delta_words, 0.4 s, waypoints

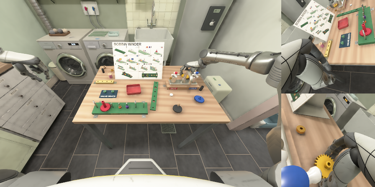R 382 491 643, 0 100 0, -64 0 77, 60, tips 12 12 134, 25 88 135, 6 88 135, -11 44 71. L -508 310 384, 1 100 0, -82 1 -58, 5, tips 16 -36 134, 17 -66 135, 7 -47 80, -11 -44 71. Base. Head 0 48. Camera 512, 0 75 67, 100 0 0

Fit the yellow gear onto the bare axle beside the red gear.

R up 50 tipaway 0 close 19t501517499i499491499m500493499r500500495 L right 0 open 1t500499500i501500500m499500499r500500500 B500500500 E500500
